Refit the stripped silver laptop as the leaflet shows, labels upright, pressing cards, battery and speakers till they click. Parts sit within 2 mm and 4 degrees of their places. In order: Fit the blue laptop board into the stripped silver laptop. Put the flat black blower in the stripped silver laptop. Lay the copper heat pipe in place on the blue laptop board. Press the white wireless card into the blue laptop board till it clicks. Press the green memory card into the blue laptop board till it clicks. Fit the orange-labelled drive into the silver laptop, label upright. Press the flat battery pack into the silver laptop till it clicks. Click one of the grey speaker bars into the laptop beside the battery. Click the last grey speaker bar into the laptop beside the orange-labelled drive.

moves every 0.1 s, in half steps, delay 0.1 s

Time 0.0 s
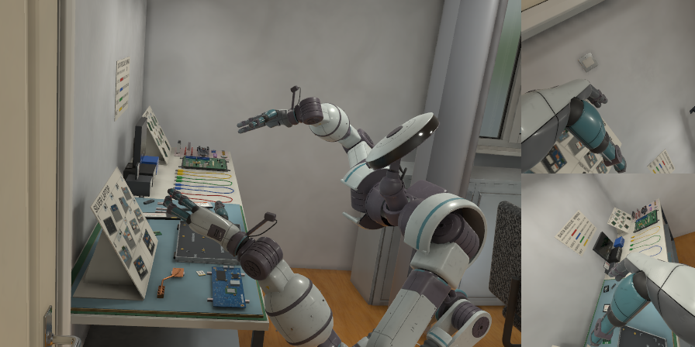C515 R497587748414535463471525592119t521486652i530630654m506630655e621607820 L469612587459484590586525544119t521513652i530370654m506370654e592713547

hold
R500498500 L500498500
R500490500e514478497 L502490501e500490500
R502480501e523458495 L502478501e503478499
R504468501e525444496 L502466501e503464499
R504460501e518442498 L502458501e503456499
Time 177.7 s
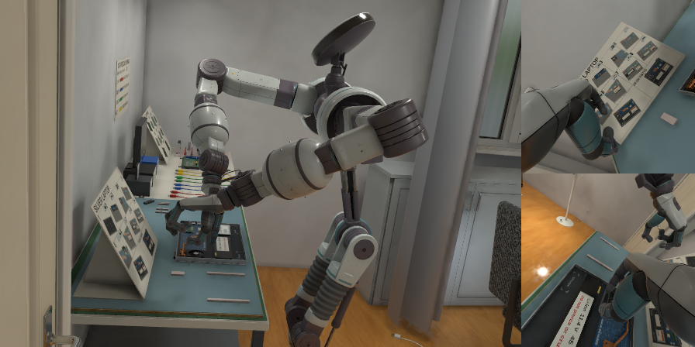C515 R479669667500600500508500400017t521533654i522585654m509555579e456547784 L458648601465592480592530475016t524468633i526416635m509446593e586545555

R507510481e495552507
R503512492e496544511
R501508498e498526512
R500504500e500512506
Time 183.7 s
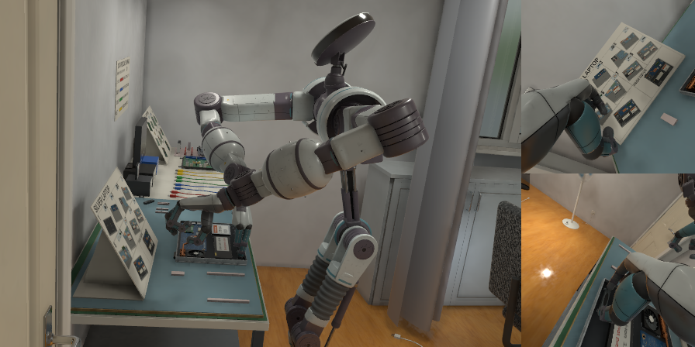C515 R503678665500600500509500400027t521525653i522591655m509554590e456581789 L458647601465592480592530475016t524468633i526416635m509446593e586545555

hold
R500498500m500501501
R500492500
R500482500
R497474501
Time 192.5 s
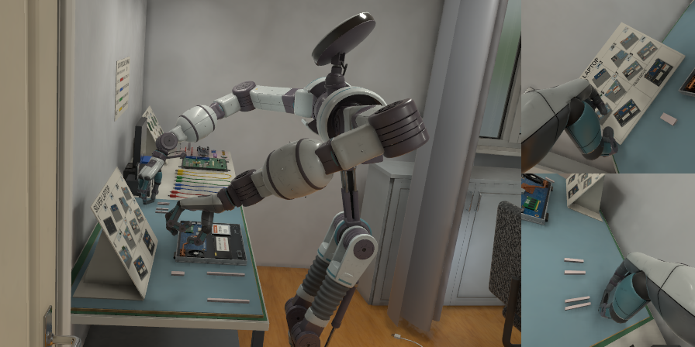C515 R401680786500600500448500414017t521533653i523585654m509554589e493572866 L458648601465592480592530475016t524468633i526416635m509446593e586546555

Rm500500496
hold
Rm500500496
R500504500
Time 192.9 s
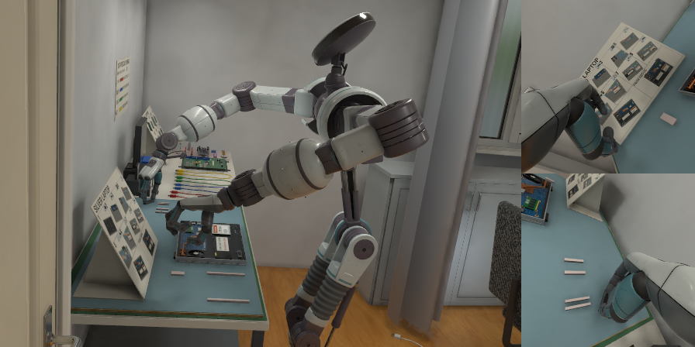C515 R401680786500600500448500414017t521533653i523585654m509554584e493572866 L458647601465592480592530475016t524468633i526416635m509446593e586546555

R500500500m500501497
R498496499
R498492499
R500488500m500501499
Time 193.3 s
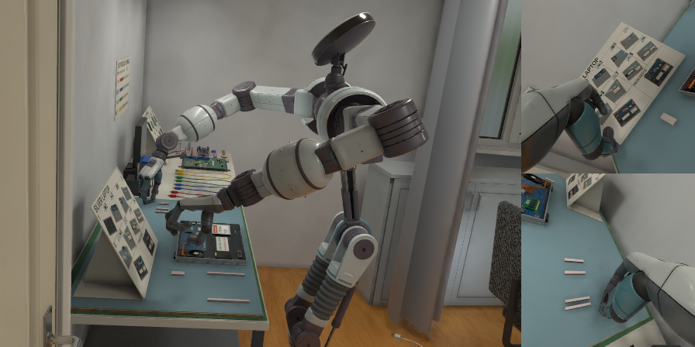C515 R401680786500600500448500414017t521533653i523586655m509555580e493572866 L458648601465592480592530475016t524468633i526416635m509446593e586546555

R502484501
R502482501
R500482500e499486502
hold
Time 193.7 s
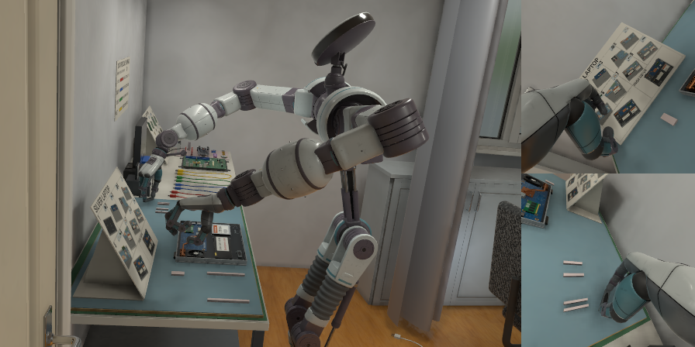C515 R401677786500600500448500414017t521534653i523586655m509556579e494570867 L458647601465592480592530475016t524468633i526416635m509446593e586545555

R498496499
R500500500
hold
hold
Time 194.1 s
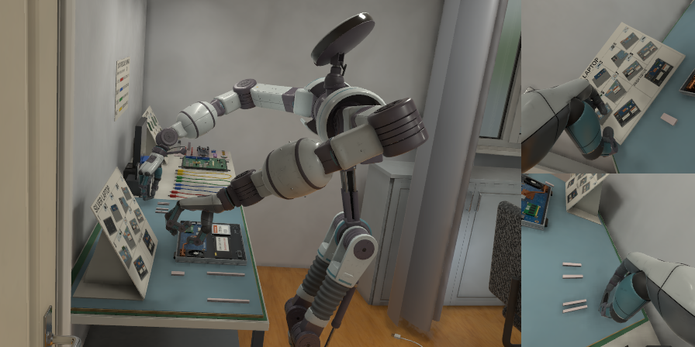C515 R401675786500600500448500414017t521534653i523586655m509556579e493569867 L458647601465592480592530475016t524468633i526416635m509446593e586545555

hold
hold
R500492500
R501484498
R509470493500498500500
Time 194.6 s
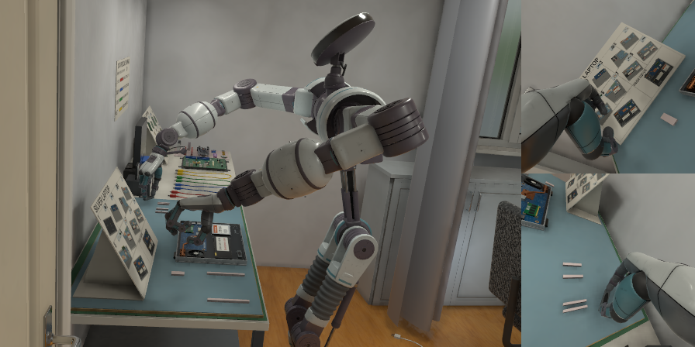C515 R401675786500600500448500414017t521534653i523586655m509556579e493569867 L458648601465592480592530475016t524468633i526416635m509446593e586545555

R525464483501494498500
R549468464501492498500
R569482450500488500500e510476508
R584494439500486500500e508478507
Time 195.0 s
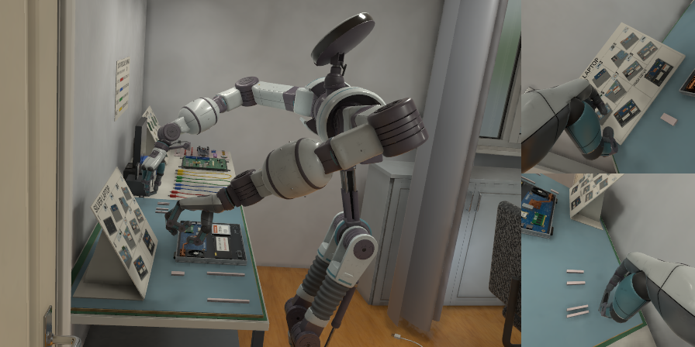C515 R406669783500600500451500413017t521534653i523586655m509556579e495565869 L458647601465592480592530475016t524468633i526416635m509446593e586545555

R589498436500484500500e505482504
R592504433501482498500e500490500
R589500434499480497500e497492497
R589498434499478497500e494494494
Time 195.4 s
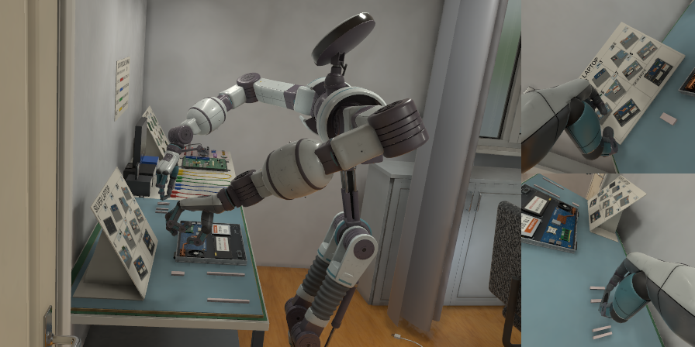C515 R423668770499600501461500408017t521534653i523586655m509556579e497561870 L458648601465592480592530475016t524468633i526416635m509446593e586545555

R591502435499478497500e490496492
R589500434500478500500e487496489
R589502434501478498500
R589500434499478497500e487518489
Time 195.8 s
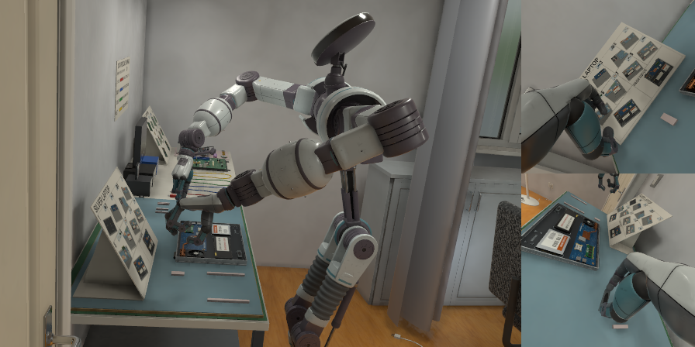C515 R441668757500600500475500403017t521534653i523586655m509556579e495560869 L458648601465592480592530475016t524468633i526416635m509446593e586545555

R589500434499478497500e486524486
R591502435499480497500e480518480
R589498434500480500500e472504471
R592502433500480500500e467506467
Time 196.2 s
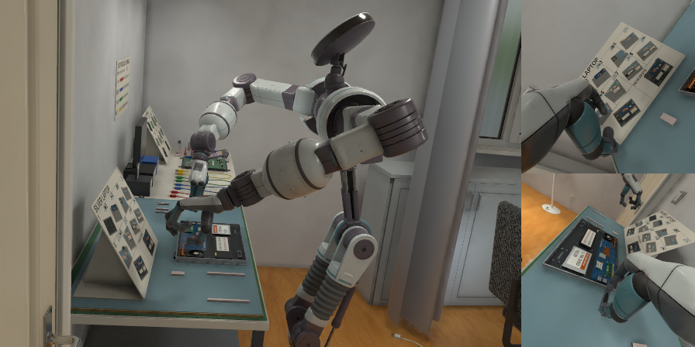C515 R459668744500600500489500401017t521534653i523586655m509556579e491563865 L458647601465591480592530475016t524468633i526416635m509446593e586545555

R589500434498482499500e466510464
R581500440499486497500e466512464
R572500447499488497500e470514466
R560500456498490499500e475518470
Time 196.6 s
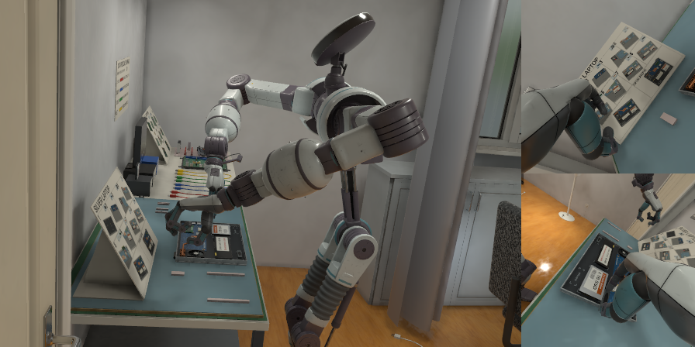C515 R476668731501600501502500400017t521534653i523586655m509556579e485564858 L458648601465592480592530475016t524468633i526416635m509446593e586545555

R553504464e480520474
R542506472500496500500e484522479
R529506479e491520484
R517510487e495516490
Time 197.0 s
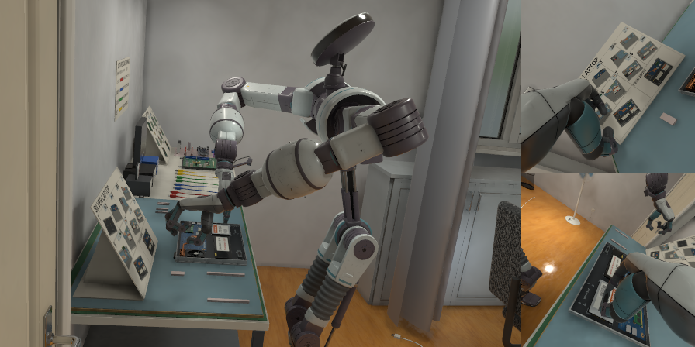C515 R487669724501600500506500400017t521534653i523586655m509556579e480568853 L458648601465592480592530475016t524468633i526416635m509446593e586545555

R506512494498500499500
hold
R500504500
hold
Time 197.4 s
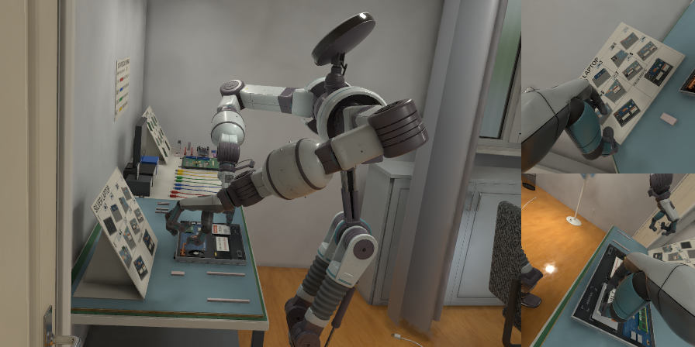C515 R489671722501600500507500400017t521534653i523586655m509556579e479571852 L458648601465592480592530475016t524468633i526416635m509446593e586546555

hold
hold
R508500501
R518500502
R533506503
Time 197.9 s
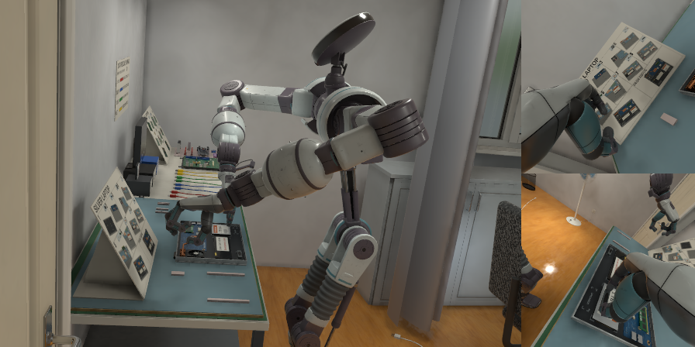C515 R490671722501600500507500400017t521534653i523586655m509556579e480571852 L458648601465592480592530475016t524468633i526416635m509446593e586546555

R539512503499502502500
R533520501
R517522500
R504520499
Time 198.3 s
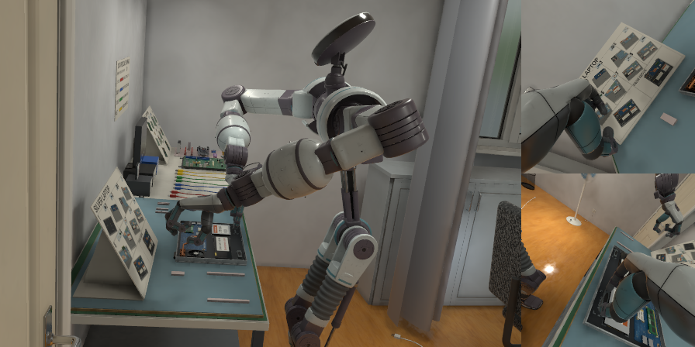C515 R497673722500600500506500400017t521534653i523586655m509556579e482576854 L458648601465592480592530475016t524468633i526416635m509446593e586546555

R500516500
hold
hold
R500500500
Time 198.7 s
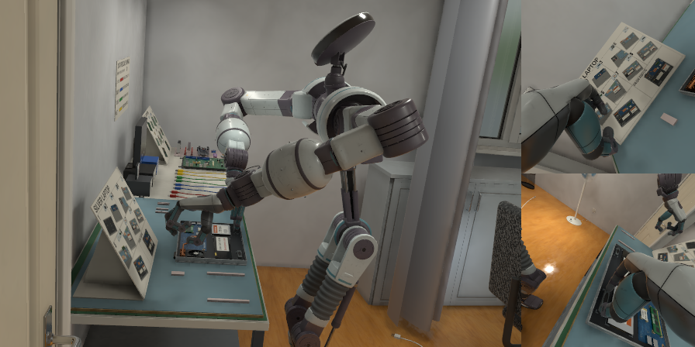C515 R497676722500600500506500400017t521534653i523586655m509556579e482579853 L458648601465592480592530475016t524468633i526416635m509446593e586546555

hold
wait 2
R502504501
R501508503
R501510503
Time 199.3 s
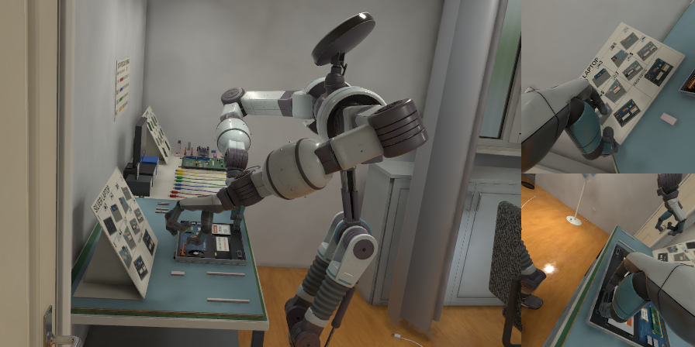C515 R497676722500600500506499400017t521534653i523586655m509556579e482579853 L458648601465592480592530475016t524468633i526416635m509446593e586546555

R500510500
hold
hold
hold
hold
